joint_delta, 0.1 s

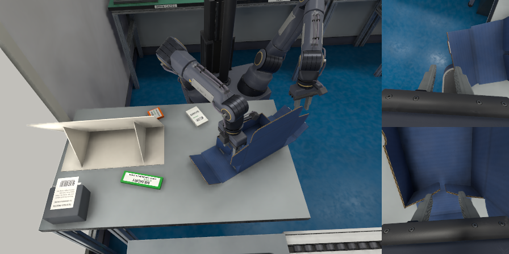R joints 4 27 26 80 -31 79 -79, 511 -175 78, 7 2 -100, 96 26 7, 49. L joints -11 7 11 106 -31 68 30, 410 181 83, 20 8 -98, -3 -100 -8, 34. Torso joints 358. Base. Camera 946 -422 891, -58 13 -81, 26 96 -4

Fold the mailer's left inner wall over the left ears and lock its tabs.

R505501497518498488503501 L538500461517523458585500 T499 B500500500
